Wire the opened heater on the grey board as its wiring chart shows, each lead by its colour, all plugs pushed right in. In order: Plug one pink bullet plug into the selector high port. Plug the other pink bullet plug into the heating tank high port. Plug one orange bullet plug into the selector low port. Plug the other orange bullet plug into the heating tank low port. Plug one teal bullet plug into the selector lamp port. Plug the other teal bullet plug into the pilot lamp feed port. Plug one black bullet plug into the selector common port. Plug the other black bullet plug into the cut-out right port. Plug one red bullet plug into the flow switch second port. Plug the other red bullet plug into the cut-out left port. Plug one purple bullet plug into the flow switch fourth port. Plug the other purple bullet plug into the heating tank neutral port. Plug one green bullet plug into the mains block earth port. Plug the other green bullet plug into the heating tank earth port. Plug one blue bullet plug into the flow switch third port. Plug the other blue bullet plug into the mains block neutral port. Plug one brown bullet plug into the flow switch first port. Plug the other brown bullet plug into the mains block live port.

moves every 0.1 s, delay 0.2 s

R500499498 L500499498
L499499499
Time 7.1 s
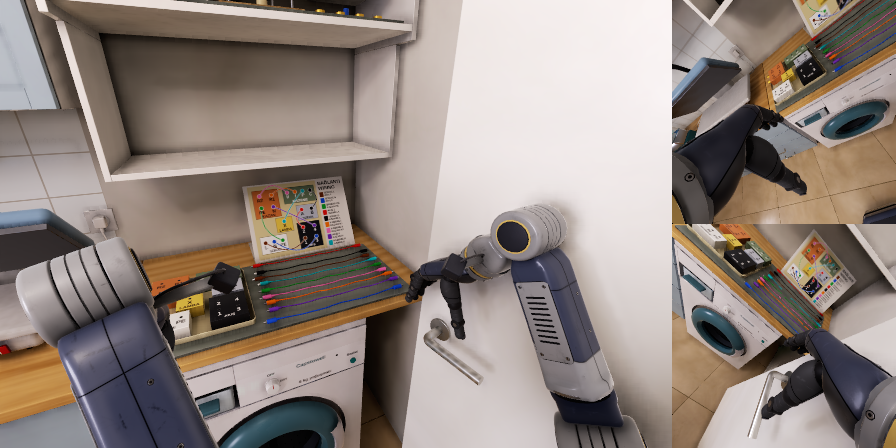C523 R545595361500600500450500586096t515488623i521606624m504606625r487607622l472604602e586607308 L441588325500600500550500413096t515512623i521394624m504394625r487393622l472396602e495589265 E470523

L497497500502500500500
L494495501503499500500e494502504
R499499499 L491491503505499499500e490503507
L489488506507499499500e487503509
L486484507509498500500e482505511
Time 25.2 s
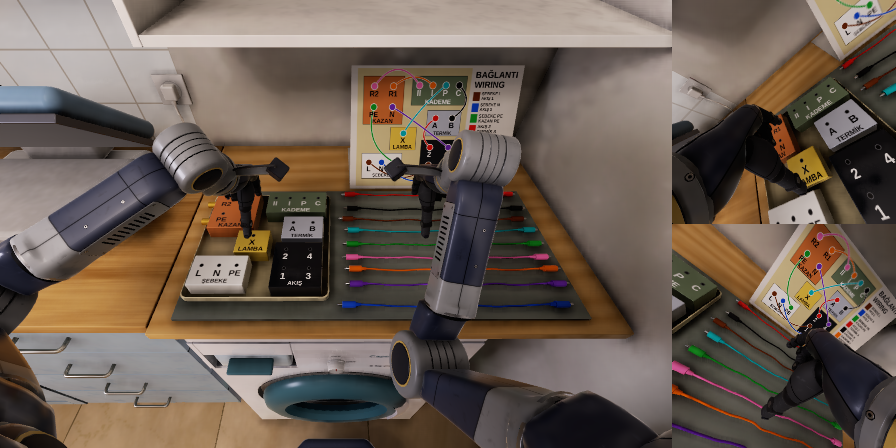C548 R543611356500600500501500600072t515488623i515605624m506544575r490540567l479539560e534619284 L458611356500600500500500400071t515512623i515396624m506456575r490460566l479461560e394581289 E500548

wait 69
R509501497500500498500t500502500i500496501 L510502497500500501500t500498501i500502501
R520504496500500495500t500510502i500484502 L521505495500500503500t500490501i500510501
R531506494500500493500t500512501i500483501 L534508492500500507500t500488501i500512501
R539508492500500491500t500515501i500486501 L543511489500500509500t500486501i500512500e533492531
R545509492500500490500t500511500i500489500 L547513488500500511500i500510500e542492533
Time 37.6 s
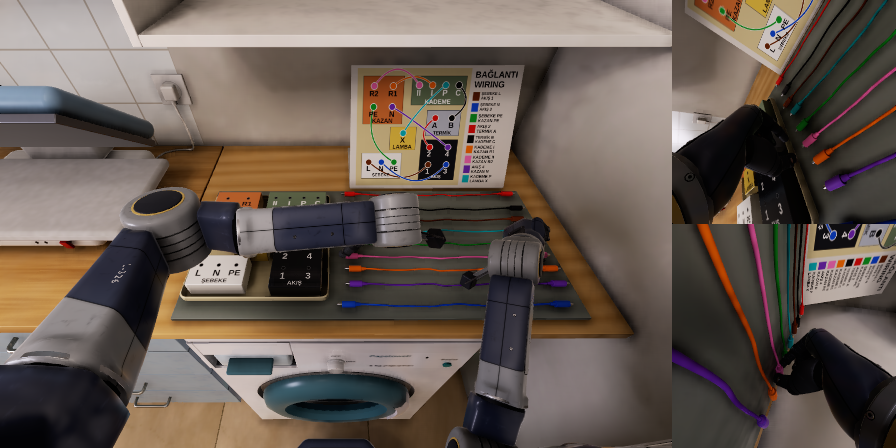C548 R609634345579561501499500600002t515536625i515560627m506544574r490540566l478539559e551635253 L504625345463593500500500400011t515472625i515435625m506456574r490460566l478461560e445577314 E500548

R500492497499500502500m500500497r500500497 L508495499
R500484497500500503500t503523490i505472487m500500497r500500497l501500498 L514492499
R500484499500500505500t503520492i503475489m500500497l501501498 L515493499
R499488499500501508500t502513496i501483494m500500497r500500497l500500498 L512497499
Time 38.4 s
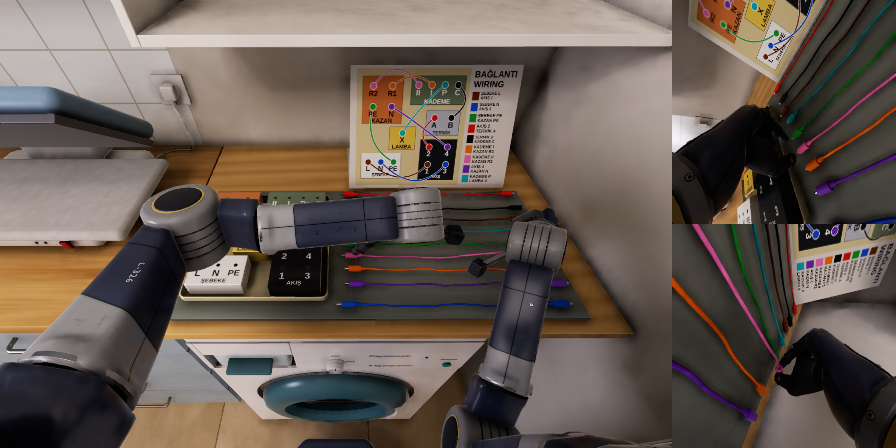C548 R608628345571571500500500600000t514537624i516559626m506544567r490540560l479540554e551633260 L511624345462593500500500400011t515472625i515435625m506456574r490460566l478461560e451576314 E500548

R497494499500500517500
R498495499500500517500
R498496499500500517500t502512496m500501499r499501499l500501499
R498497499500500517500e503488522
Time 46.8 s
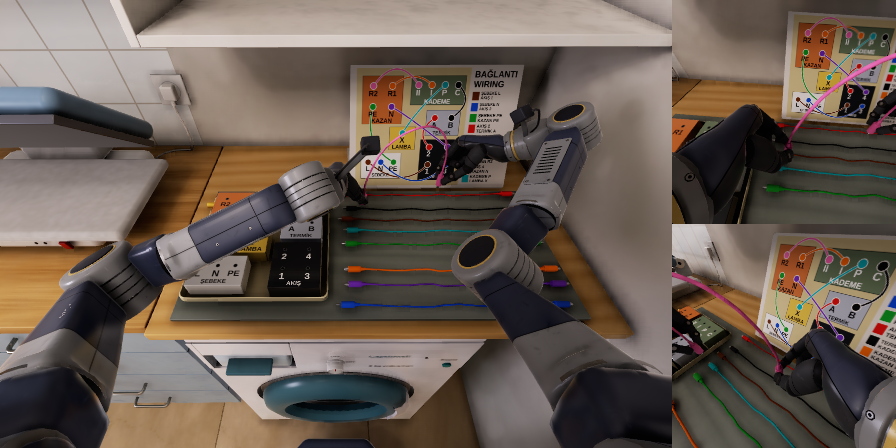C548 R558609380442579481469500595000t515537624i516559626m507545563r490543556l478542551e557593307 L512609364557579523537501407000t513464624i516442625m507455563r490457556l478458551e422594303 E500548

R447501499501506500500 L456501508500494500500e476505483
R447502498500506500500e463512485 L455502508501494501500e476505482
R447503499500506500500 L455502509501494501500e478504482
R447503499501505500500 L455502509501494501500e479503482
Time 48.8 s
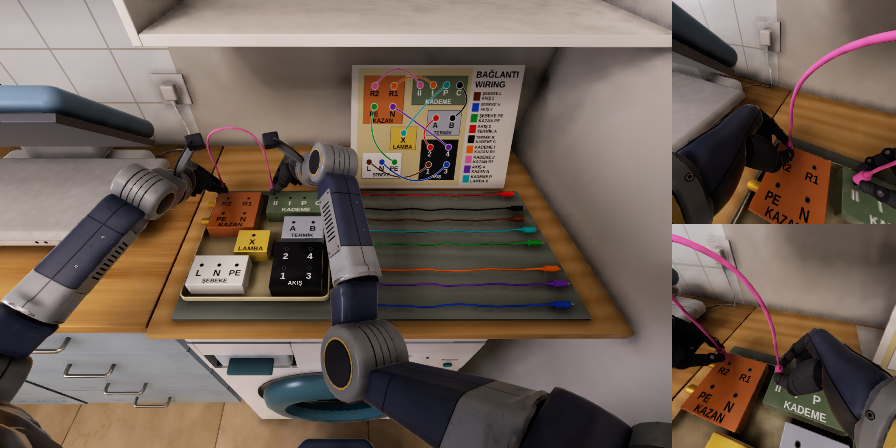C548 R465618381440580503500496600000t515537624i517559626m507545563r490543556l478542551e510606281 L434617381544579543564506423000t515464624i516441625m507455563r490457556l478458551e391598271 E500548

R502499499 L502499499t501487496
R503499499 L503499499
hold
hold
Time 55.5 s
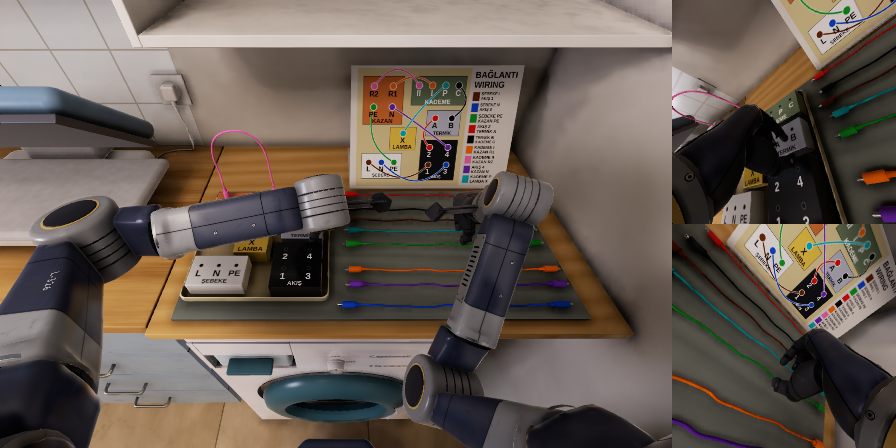C548 R570626352519598500500500600011t515528624i515566625m507543574r490540566l479539559e539626275 L490620350485599505516508402012t515472625i515434626m506457574r490459566l479461559e421577309 E500548

R545497480500500487500 L528508476495508512500e539497506
R545497481500500486500 L518510482496506509500
R543498483500500487500 L509507490498504505500
R539499485500500488500 L503504495
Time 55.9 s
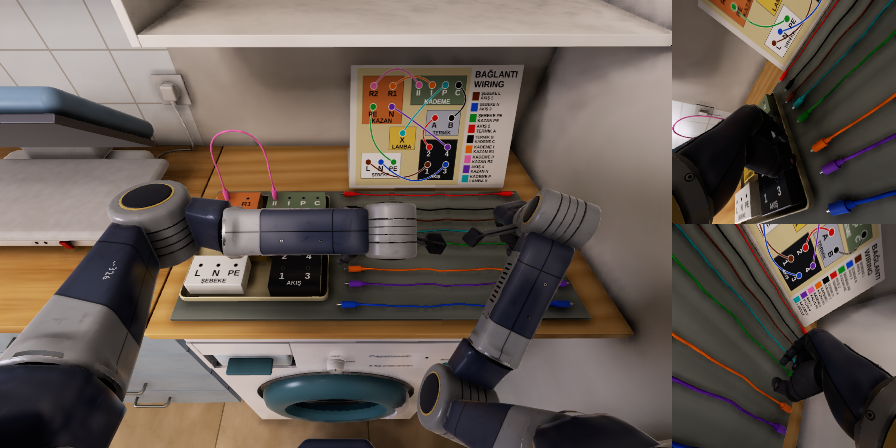C548 R589625344536593500500500600011t515528624i515566625m507543574r490540566l479539559e544628272 L503623339467594501503502400012t515472625i515434626m506457574r490459566l479461559e442575314 E500548

R531501488500501491500
R521504491500500495500 L499499499500500500500
R512504495
R505502498
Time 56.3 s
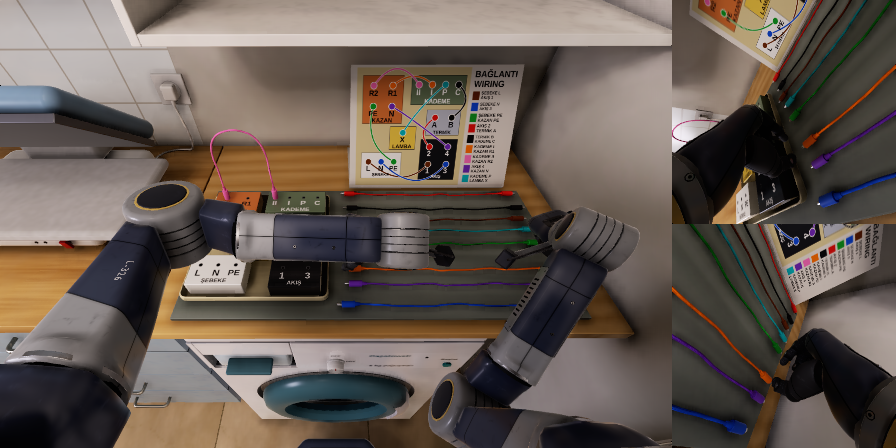C548 R607624338551586499501500600011t515528624i515566625m507543574r490540566l479539559e548630269 L505625337463593501500501400012t515472625i515434626m506457574r490459566l479461559e446575314 E500548

hold
hold
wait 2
R498499499 L498500499
R497499499
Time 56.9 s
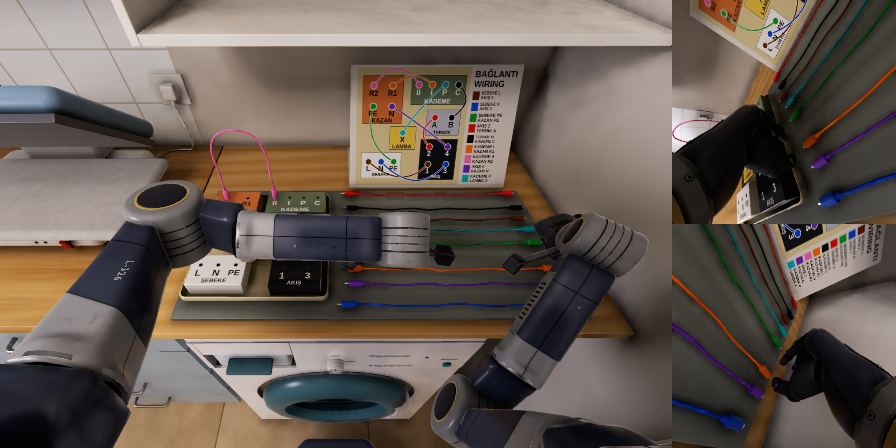C548 R611625337553585500500500600011t515528624i515566625m507543574r490540566l479539559e549630268 L505625337462593501500501400012t515472625i515434626m506457574r490459566l479461559e446575314 E500548

L498500499
hold
hold
R499505499500501494500
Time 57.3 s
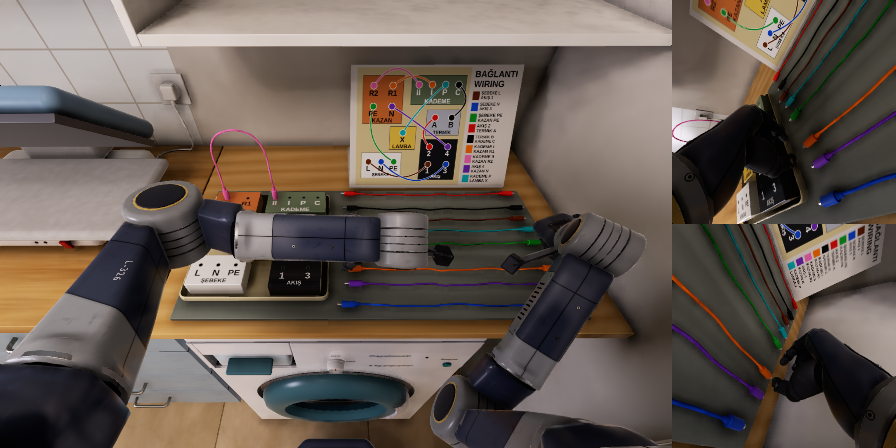C548 R610625337552585500500500600011t515528624i515566625m507543574r490540566l479539559e549631268 L505625337462593501500501400012t515472625i515434626m506457574r490459566l479461559e446575314 E500548

R498510499500501487500
R497513499500500483500
R498515498501500482500
R498515499501500484500
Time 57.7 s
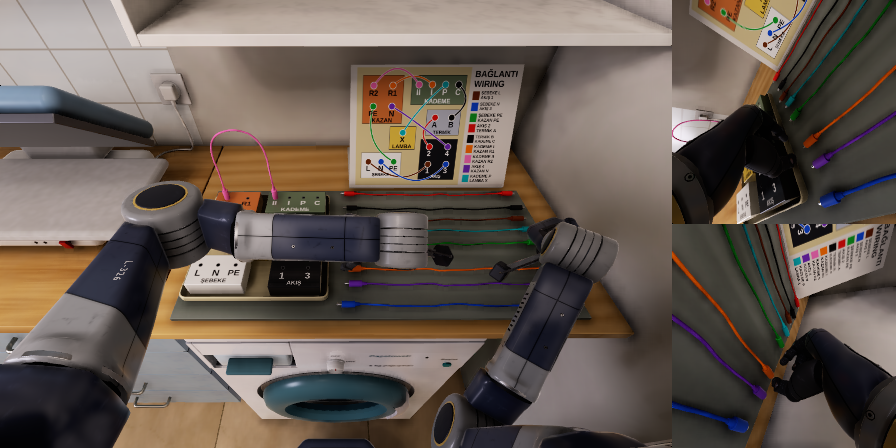C548 R610628337563578499501501600011t515528624i515566625m507543574r490540566l479539559e548633262 L505625337462593501500501400012t515472625i515434626m506457574r490459566l479461559e446575314 E500548

R498514499500500487500
R498508500500500493500
hold
hold
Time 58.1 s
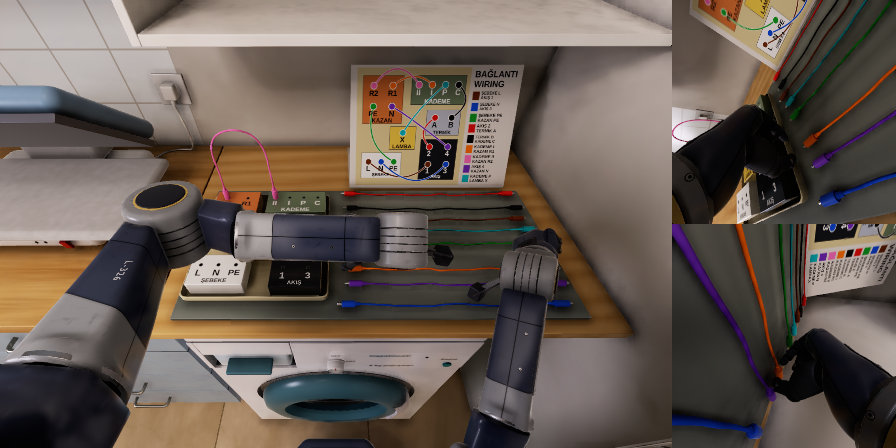C548 R610634337578562499501500600011t515528624i515566625m507543574r490540566l479539559e549635248 L505625337462593501500501400012t515472625i515434626m506457574r490459566l479461559e446575314 E500548

hold
Rt501501500
hold
R499501499
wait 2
R500501499t501505500i500495500
hold
Ri501495500
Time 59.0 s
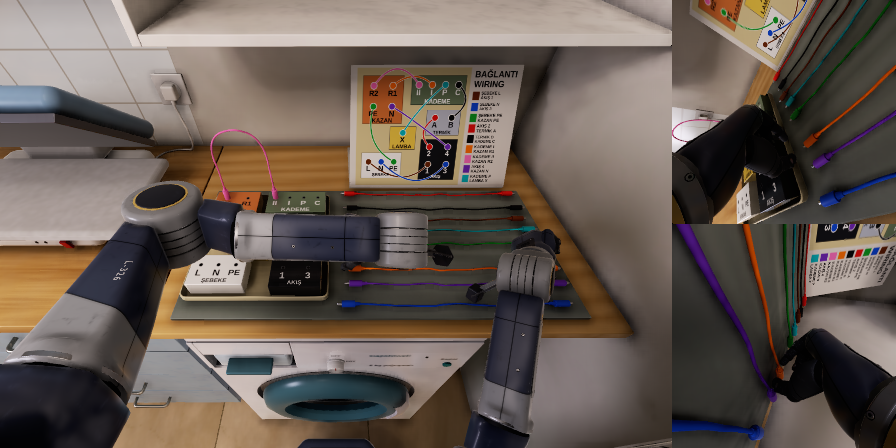C548 R610634337579562499501500600012t514528624i515566625m507543574r490540566l479539559e549636247 L505625337462593501500501400012t515472625i515434626m506457574r490459566l479461559e446575314 E500548

Rt501505500i501493500
Rt501505500i501492500
Ri501491499
Rt500505500i501489499
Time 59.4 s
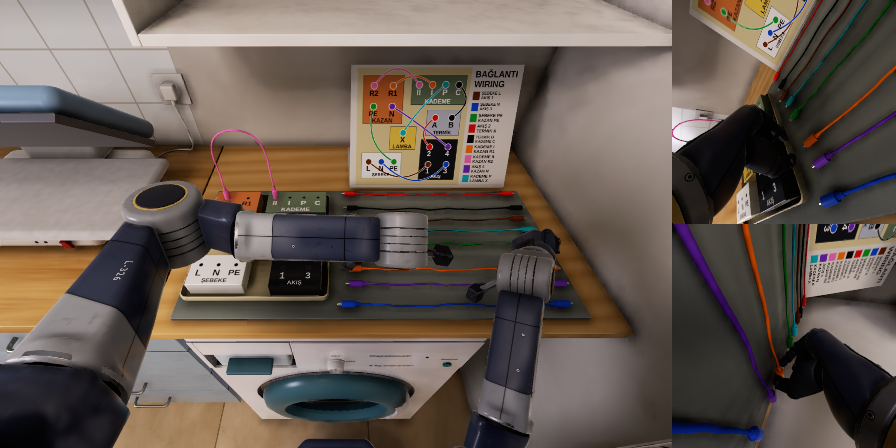C548 R610634337579562499501500600007t514532625i515564626m507543574r490540566l479539559e549636247 L505625337462593501500501400012t515472625i515434626m506457574r490459566l479461559e446575314 E500548

Rt500505500i502489498
R500502498499500500500t501503499
Rt502513495i503483493m500500499r500500498l500500499
Rt503524490i504477490m500500497r500500497l500500497
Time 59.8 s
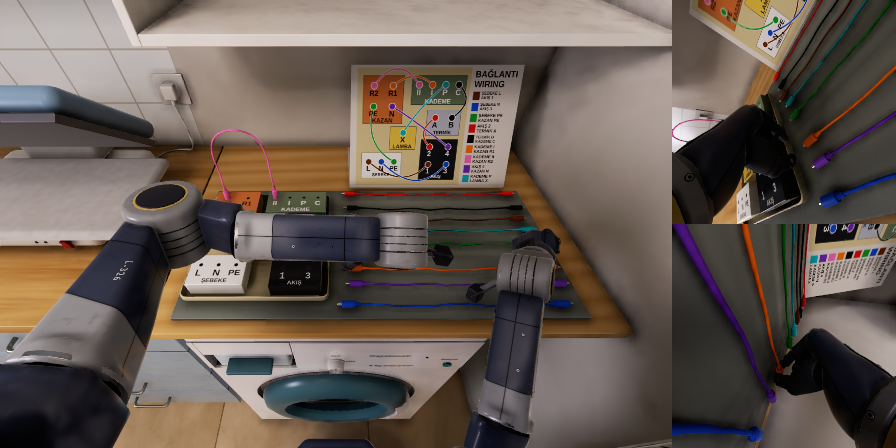C548 R610634337579562500501499600001t514535625i516558627m507543574r490540566l479539559e549636247 L505625337462593501500501400012t515472625i515434626m506457574r490459566l479461559e446575314 E500548

R501502497t504529487i505473486
R501500497t503526489m500500497r500500497 L502500500
R500496497499500502500i505469486m500500497r500500497l501501498 L507500502
R499492498500500504500t504524490i505469486m500500497l501501498 L511499503
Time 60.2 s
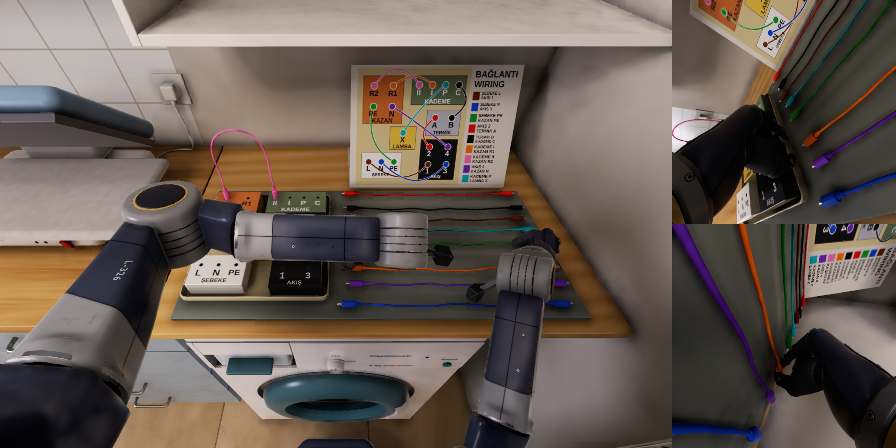C548 R610634338579561500501499600000t515538624i517559627m507543571r490540563l479539557e549636247 L505625337462593501500501400012t515472625i515434626m506457574r490459566l479461559e446575314 E500548

R499492499500500505500t504520493i504475490m500500497r500500497l501501498 L510498502
R499494499500500508500t504512496i503483494m500500497l500500498 L508497499
R499494499500500513500t503512496i503484494m500500497r500500497l500500498 L508495496
R498493499500500516500t503513496i503485495m500500497l500500498e496493526 L508496496500499500500
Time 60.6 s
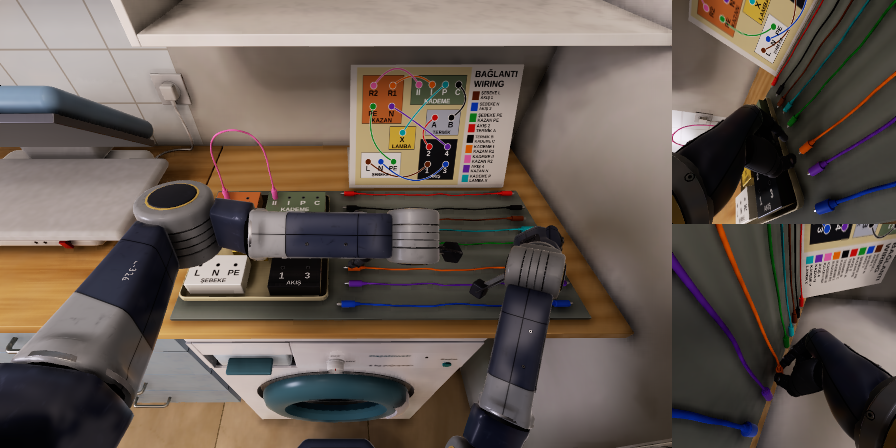C548 R609632337575567500501500600000t514536624i516558627m507543567r490540560l479540554e548635250 L509625338462593501500500400012t515472625i515434626m506457574r490459566l479461559e449575314 E500548

R498493499500500516500i502485495r500501498l500501498 L505501496
R498493499500500516500 L502504497
R498492499500500517500m500501499r499501499 L500503498
R498490499500500517500
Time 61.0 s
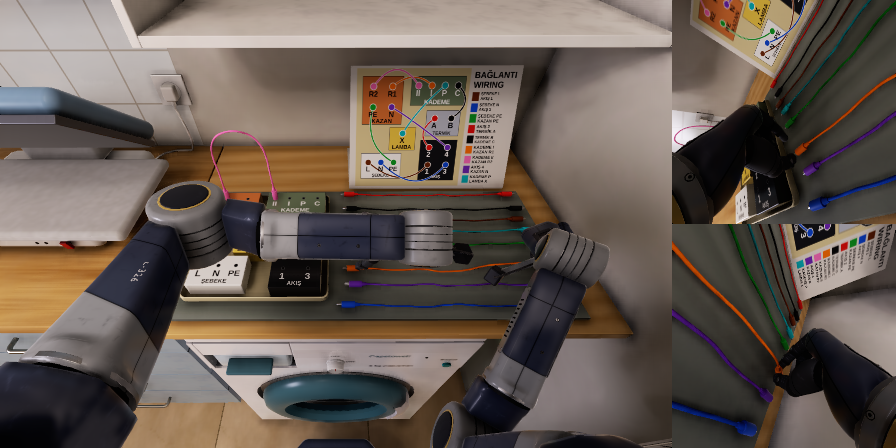C548 R608630337557582500501500600000t515535625i516558627m507543564r491541557l479541552e547633259 L512625337462593500501500400012t515472625i515434626m506457574r490459566l479461559e453575314 E500548

R498490499500500517500
R498491499500500517500t502515495m500501499r500501499l500501499
R499491499500500516500
R499492499500500515500
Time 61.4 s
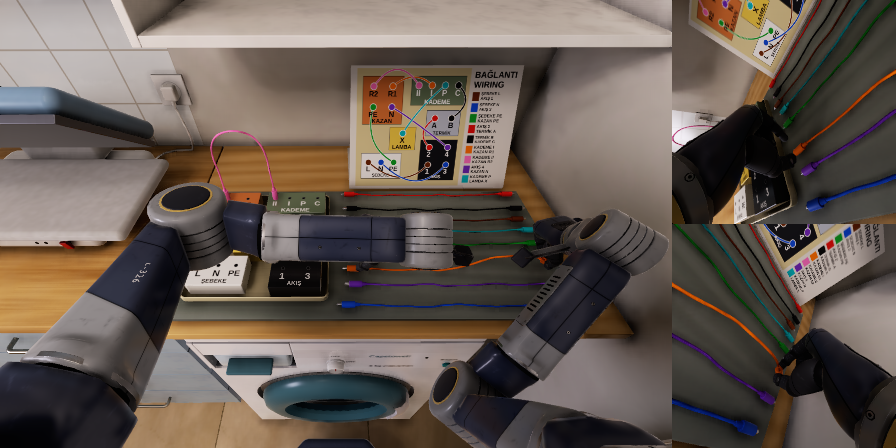C548 R607627337533594500500500600001t515535625i516557627m507544563r490541557l479541552e549629272 L512626337462593500501500400012t515472625i515434626m506457574r490459566l479461559e453575314 E500548

R498494499500500514500
R498495499500500511500
hold
R499499498500500501500
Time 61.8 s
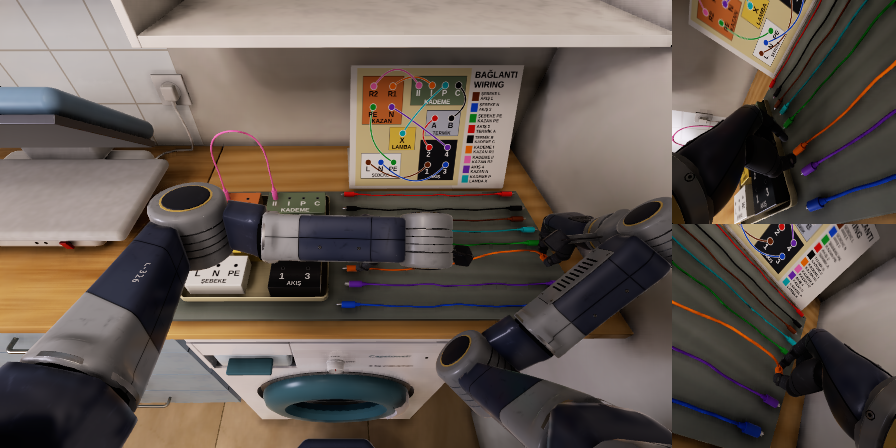C548 R606625337511599500500500600001t515535625i516558627m507545563r490542556l478542551e553623282 L512625337462593500501500400012t515472625i515434626m506457574r490459566l479461559e453575314 E500548

R499499499
hold
L499501499500500502500
L500504500500500508500
L501508500499500514500
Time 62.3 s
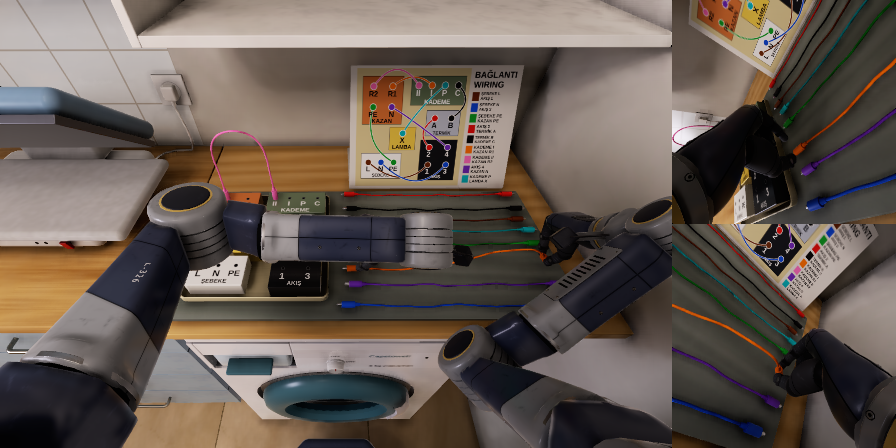C548 R606624337509600500500500600001t515535625i516558627m507545563r490542556l478542551e554622283 L512625337462593500501500400012t515472625i515434626m506457574r490459566l479461559e453575314 E500548

L501510500500500517500
L501512500500501518500
L500513500500500518500e531500492
L500513499500500518500
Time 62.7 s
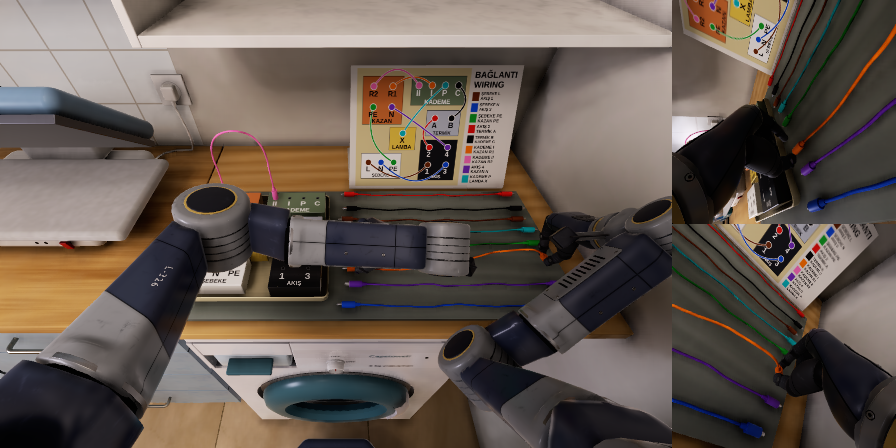C548 R606624337509600500500500600001t515535625i516558627m507545563r490542556l478542551e554622283 L512628337449586499501500400012t515472625i515434626m506457574r490459566l479461559e462575312 E500548

L501512499500500516500
L501510499500500512500
L499505499500501506500
hold
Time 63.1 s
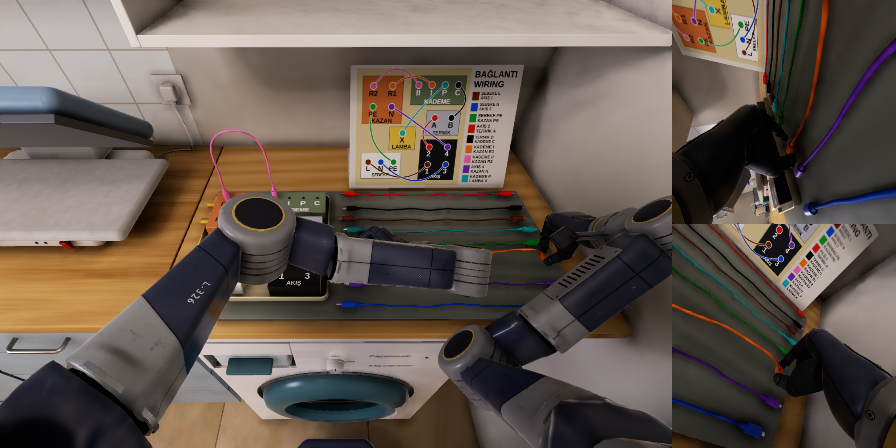C548 R605624337509600500500500600001t515535625i516558627m507545563r490542556l478542551e554622284 L512634337425566499501499400012t515472625i515434626m506457574r490459566l479461559e476577308 E500548

hold
Lt501499500
hold
Lt501494500i501505500
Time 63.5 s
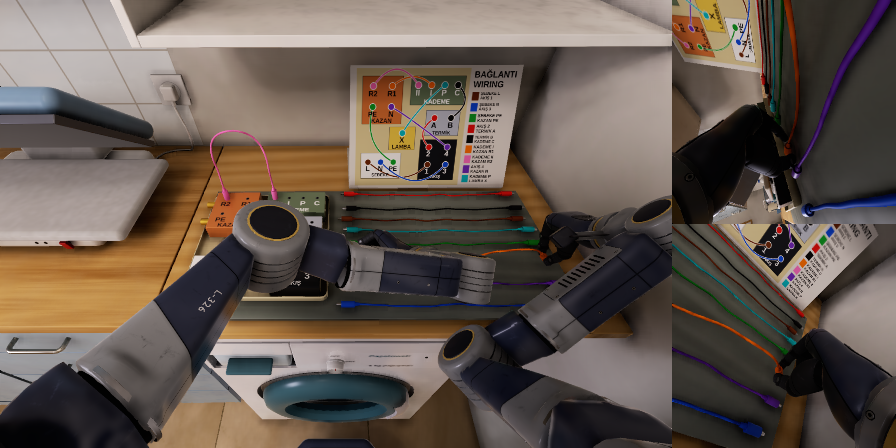C548 R605624337509600500500500600001t515535625i516558627m507545563r490542556l478542551e554622284 L512635337421561500500499400012t514472625i515435625m506457574r490459566l479461559e478577307 E500548

hold
Lt501493500i501506500
Lt500494500i501507500
Lt500494499i501508499
L499501498t500494499i501509499
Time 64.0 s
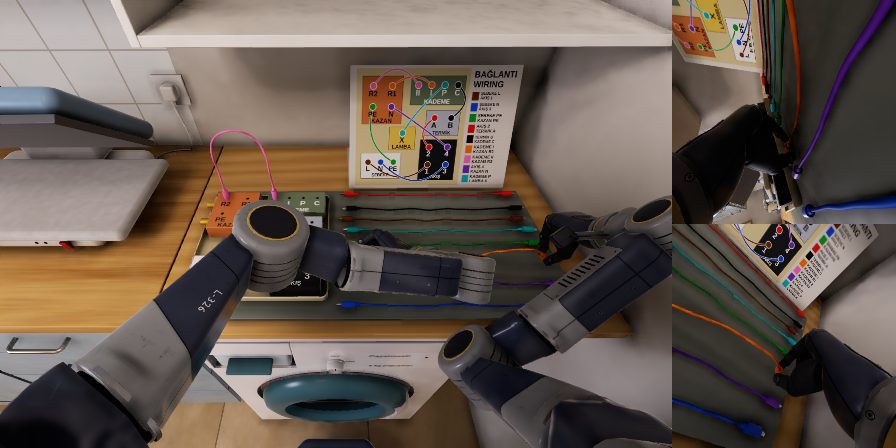C548 R605624337509600500500500600001t515535625i516558627m507545563r490542556l478542551e554622284 L512634338421561500500500400006t515468625i515436626m506456574r490459566l479461559e478577307 E500548

Lt500499500i501510499
Lt501492497i502512496m500500499r500500499
Lt502483493i504521491m500500497r500500497l500500498
Lt504473488i506528486
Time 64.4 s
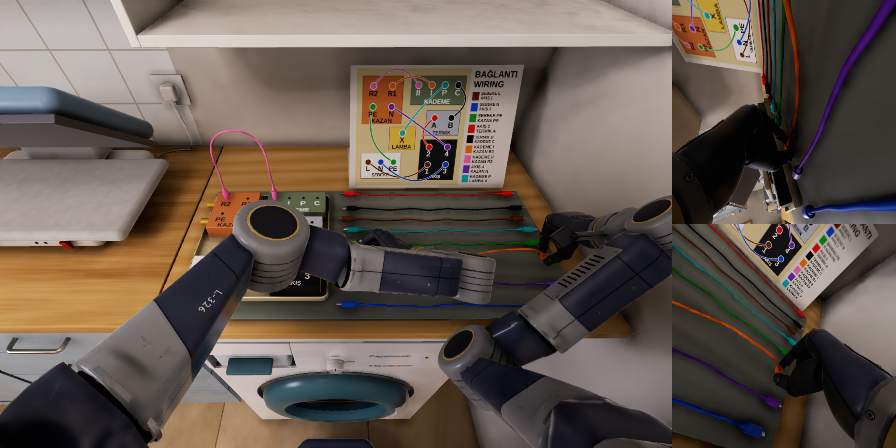C548 R605624337509600500500500600001t515535625i516558627m507545563r490542556l478542551e554622284 L512634338421561500500500400001t515464625i515439627m506456574r490459566l479461559e478577307 E500548

R497499499 L500500501500499499500t503475489m500500497r500500497l501500497
R492499501500499502500 L502496509500499497500t503476490m500500497r500500497
R489499502 L506494519501499493500i505527488m500500497l501500498
R488500503499499502500 L507494528503497488500t503481492i504522491m500500497r500500497l500500498
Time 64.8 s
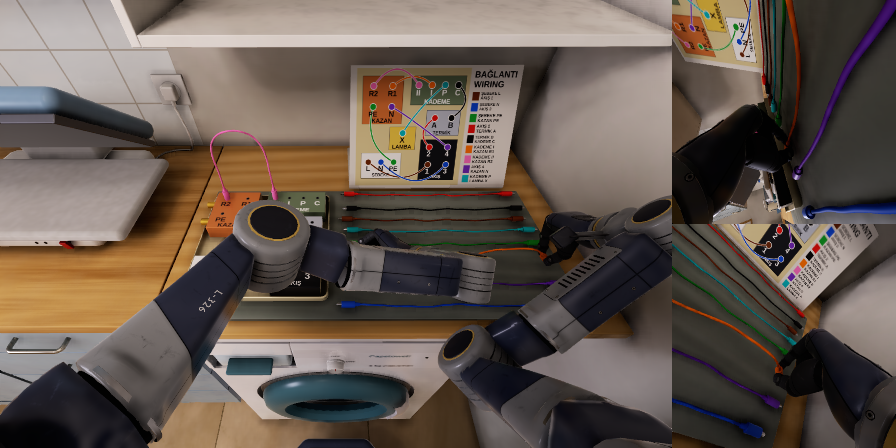C548 R605624337509600500500500600001t515535625i516558627m507545563r490542556l478542551e554622283 L512634338421561500501500400000t515462624i516441626m506456571r490460563l479461557e478577306 E500548

R489500504499498503500 L507495531504497484500t502485495i503517494m500500497l500500498
R491499504 L506495528504497482500t502488496i502514495m500500497r500500497l500500498e488494506
R492499504500499502500 L505495523504496482500t502485495i502517494m500500497l500499498e487494506
R492499506500498503500 L503495518504496483500t501488496i502514495m500500497r500499497l500499498e485497506
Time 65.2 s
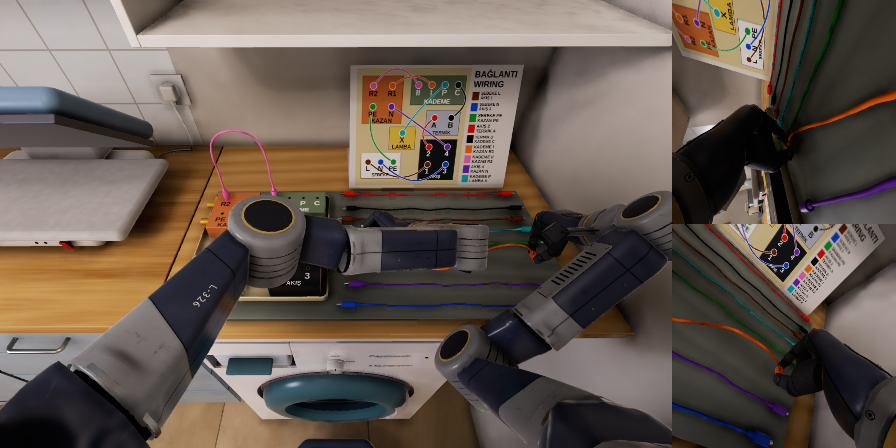C548 R600624339505600499498501600001t515535625i516558627m507545563r490542556l478542551e552622284 L516633349432574499504503400000t515463624i517441626m506456568r490460560l479461555e477576308 E500548

R490499509499498504500 L502495512504497486500m500500497l500499498e485499505
R489499513499497505500 L501496507503498489500m500499498e487499504
R488498517499496506500 L500496504503498490500r499499499l500499499e487499504
R486497521499496508500 L499494504503497487500e482500505
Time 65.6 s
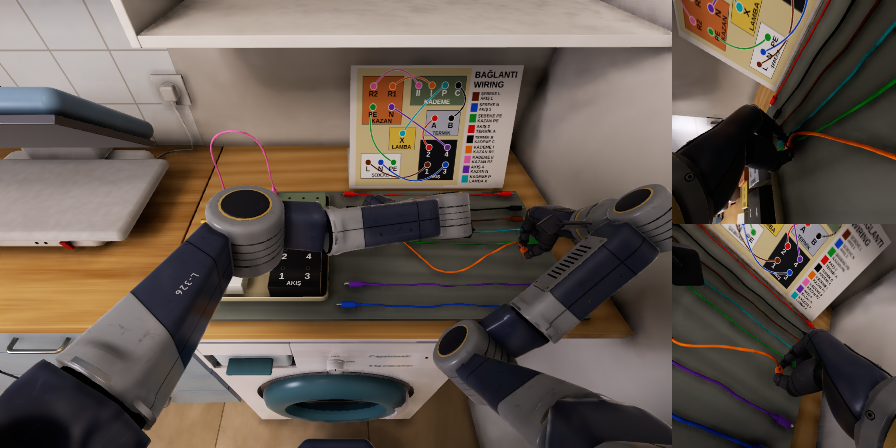C548 R597625342500600498495502600001t515535625i516558627m507545563r490542556l478542551e552621285 L519632358453588500511506401000t515463624i516441626m506456564r491459557l479460552e471574310 E500548

R485496524499496509500 L498492504503497484500e476501506
R485494526498495509500 L497491501504497483500r500498499e472503505
R484493526498495509500 L497490499504496483500e474502504
R484493524499495509500t503517494i503483494r500501500 L497491497503496486500e478503502
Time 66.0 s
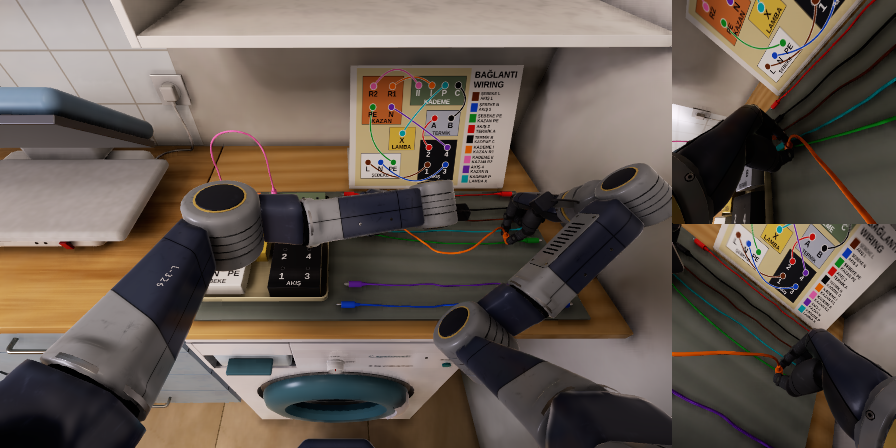C548 R591624350490599496489503599001t515535625i516558627m507545563r490542556l478542551e552615292 L520630360468595502516508402000t515463624i516441626m506455563r490458556l478459551e462574313 E500548

R485492523499495509500 L497492496502497488500e481504501
R484491523498495509500t502515495i502486495 L497493496502498489500
R483490521498495509500 L496491495503498488500
R483489518499495509500 L495489494503497486500
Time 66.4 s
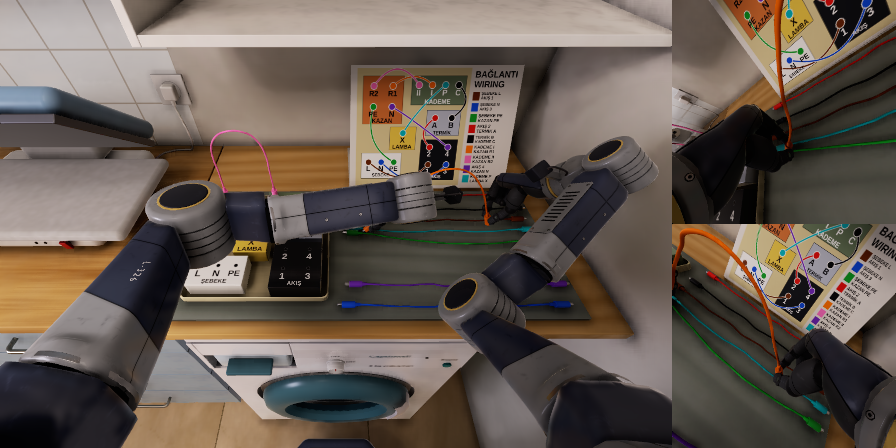C548 R584621363475596491480504598001t515536624i516558627m507545563r490543556l478542551e554607299 L520626360493600507524508403000t515463624i516441626m506455563r490457556l478458551e452575314 E500548

R483489516499496509500 L494487493503496484500
R482489515499495509500 L494486492504496483500
R483489513499495509500 L494486493504496483500e475508495
R484489510498495509500 L495485494504496482500
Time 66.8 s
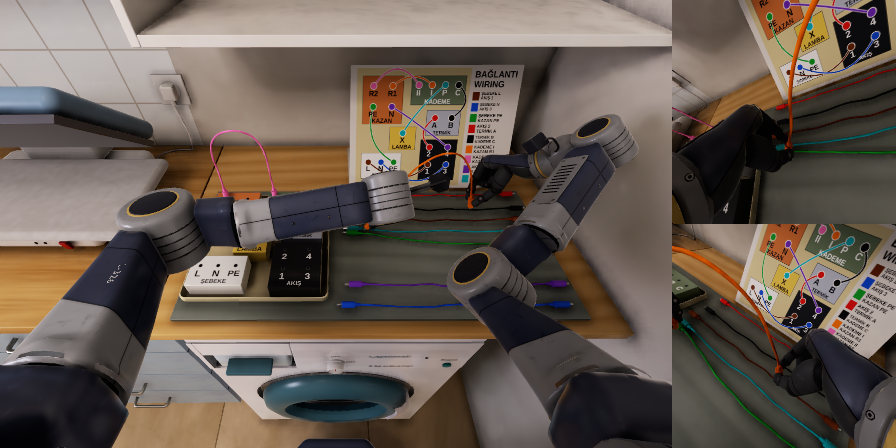C549 R576617372462591485472504596001t515536624i516558627m507545563r490543556l478542551e557598304 L519621358514598512530507405000t515463624i516441626m506455563r490457556l478458551e442578313 E500548

R484489507498495509500 L495485496504497482500
R486491506499496508500 L495486498504497483500
R487492505499497507500 L496487500503496484500
R489493504499497507500 L498488503503497487500
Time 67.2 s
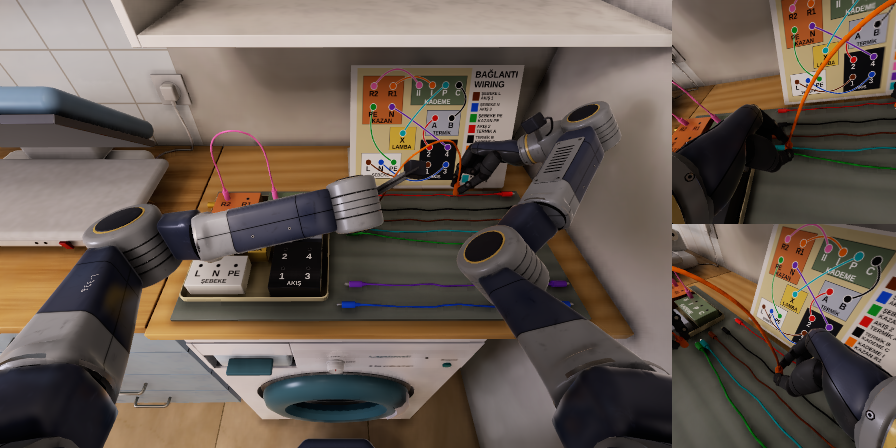C548 R568612377451585478463502593001t515536624i516558627m507545563r490543556l478542551e559591308 L518615356539590519537504407000t515463624i516441626m506455563r490457556l478458551e431583310 E500548

R492494503499498505500 L499490505502498490500e492504496
R496496501500499502500 L500495502501499495500
L499498500
R499499498
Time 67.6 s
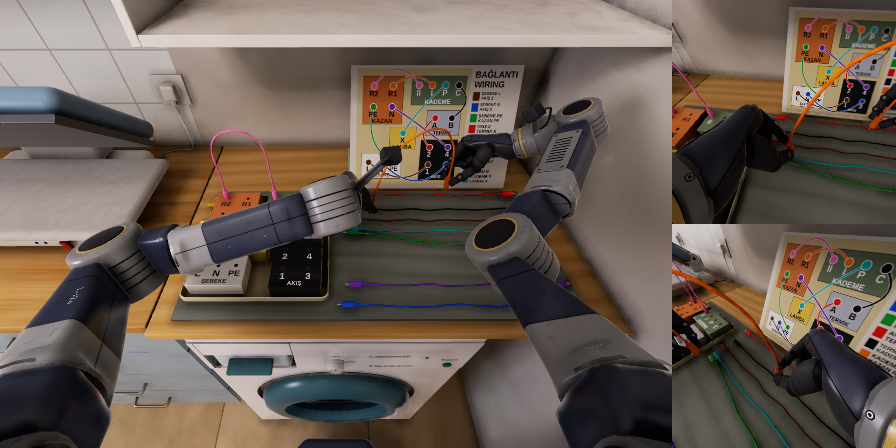C548 R564609379444579474459500591001t515536624i516558627m507545563r490543556l478542551e561587310 L518609358556579525541500409000t515463624i516441626m506455563r490457556l478458551e426588307 E500548

hold
hold
hold
hold
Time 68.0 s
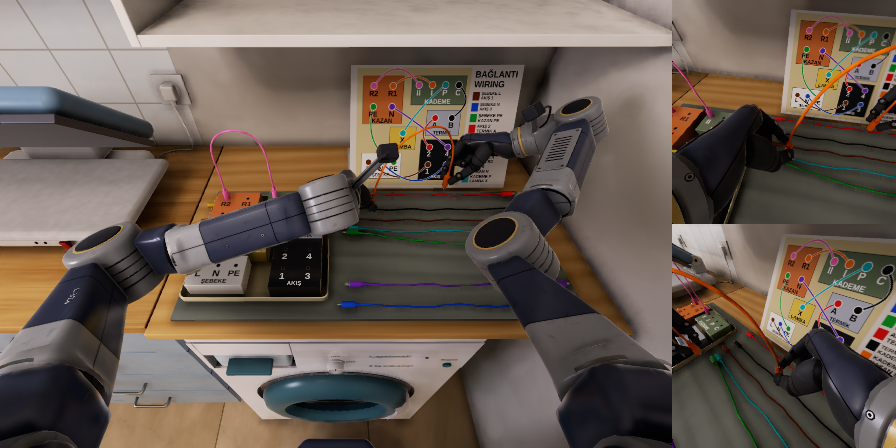C548 R563608379444579475459500591001t515536624i516558627m507545563r490543556l478542551e561587310 L518609358556579525542500409000t515463624i516441626m506455563r490457556l478458551e425588307 E500548

R490500499500501500500t503516495i503484495 L492500500500498500500t502487496i502516495
R480500499500502500500i503483494 L483501502500496500500t502486495i502516494
R467500499500503500500t503517494e471509498 L474502504500493500500t502485495i502517494
R458500499501504500500 L468503505500491500500
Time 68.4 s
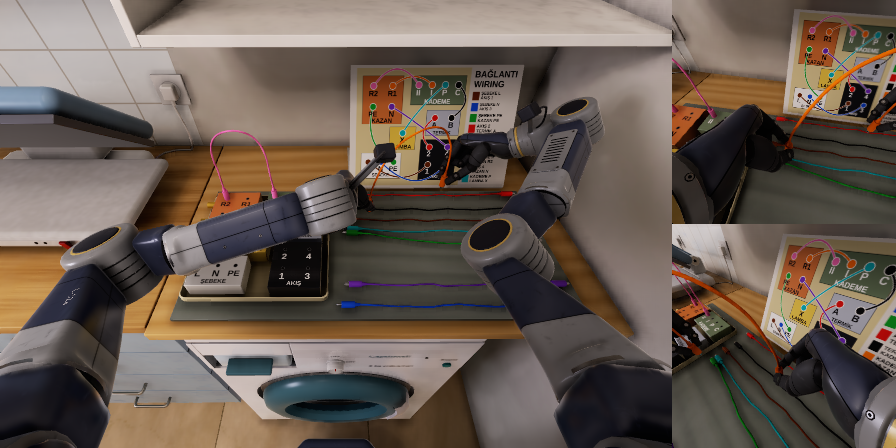C548 R562609380444579475459500591001t515536624i516558627m507545563r490543556l478542551e559587309 L516609359556579526543500410000t515463624i516441626m506455563r490457556l478458551e424588306 E500548

R453501500501504500500 L464504505500490500500e483503491
R452501500500504500500 L462504506499489500500e482502490
R451502500500504500500 L461504507500488500500e483504489
R452503500501505500500 L461505507500488501500e485505489
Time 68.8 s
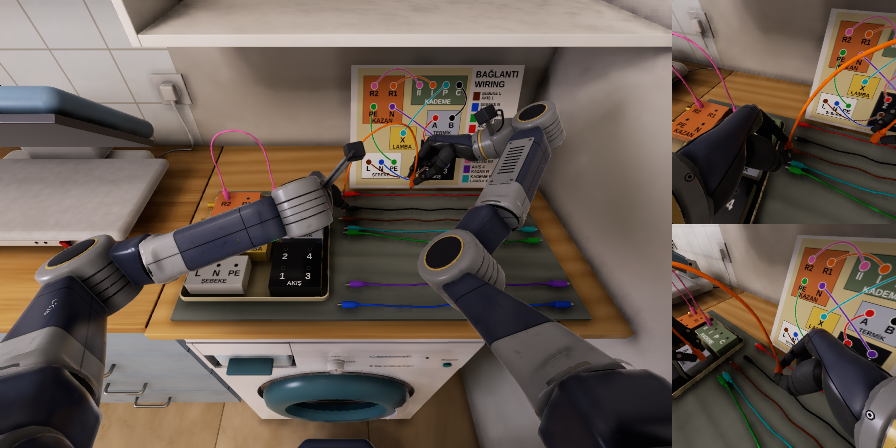C548 R545609380443579479464499593000t516536624i516558627m507545563r490543556l478542551e545593307 L503610361552579533554499416000t515464624i516442626m506455563r490457556l478458551e418590303 E500548

R452502500501505500500 L462506508499488501500e485505489
R452501500501504501500 L461505509499488500500e487503490
R452502500501504501500 L461504510500488500500e487502490
R452501500501504500500 L462504511500489501500e488502490
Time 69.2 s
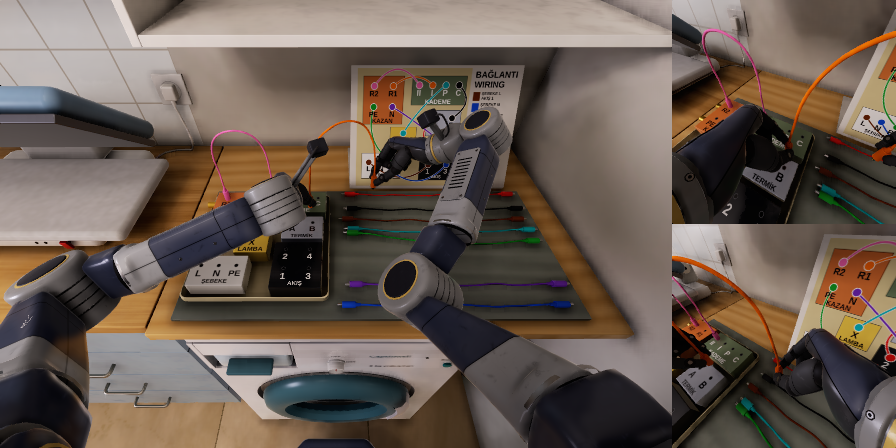C548 R520610381441579484472498596000t516536624i516558627m507545563r490543556l478542551e530598301 L483613366544579542570499429000t515464624i516442626m506455563r490457556l478458551e410592298 E500548

R452500500501504500500 L463503512500490501500e488501490
R453501500501504500500 L463501513500491500500e489500491
R453502500501504500500 L465501513500492500500e490499492
R454502500501504500500 L467501512500494501500e491499493
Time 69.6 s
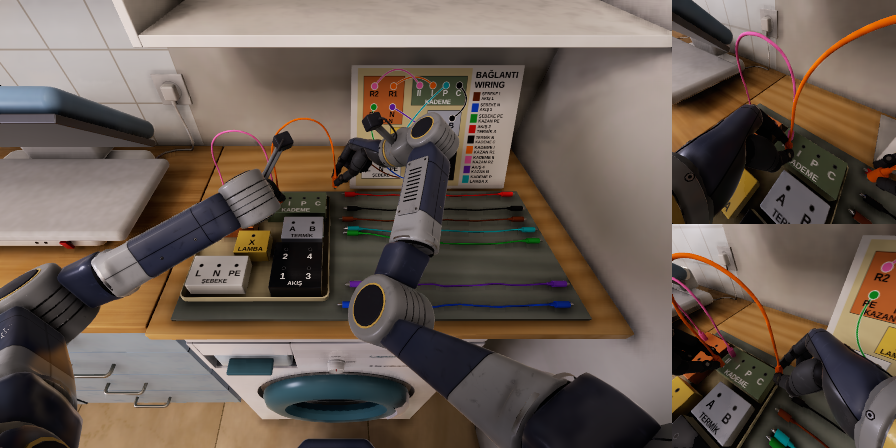C548 R499611382440579489478497597000t516536624i516558627m507545563r490543556l478542551e519600294 L466615372536580548581499441000t515464624i516442626m506455563r490457556l478458551e405593293 E500548

R459504500500503500500 L471501511500495501500e492498494
R466507500500502501500 L476502510500496500500
R478509500 L483503508
R489510499501501500500 L489504506
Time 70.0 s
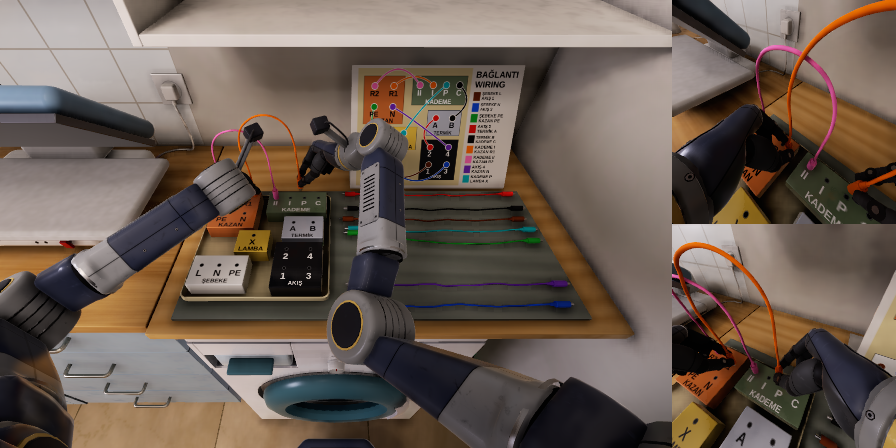C548 R479613383440579492482497598000t516536624i516558627m507545563r490543556l478542551e512600289 L451616378532580551586499449000t515464624i516442626m506455563r490457556l478458551e400592289 E500548

R497506499 L495502502
hold
hold
hold
